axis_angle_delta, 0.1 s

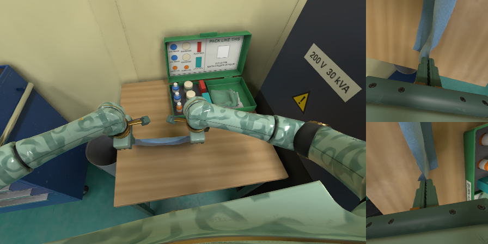R 414 -120 107, 19 -3 -98, 98 -10 19, 2. L 440 122 107, 18 -5 -98, -98 10 -19, 2. Base. Head -11 56. Camera 105 -14 687, 55 -11 -83, -20 -98 0

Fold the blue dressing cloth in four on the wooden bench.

right position: 0.2 0.0 0.0; rotation: 0.19 0.98 0.00 0.5; gripper: 0.4
left position: 0.3 -0.1 0.1; rotation: 0.13 0.69 -0.71 0.4; gripper: 0.3
base: 0.0 0.0 0.0
head: 0.1 0.0
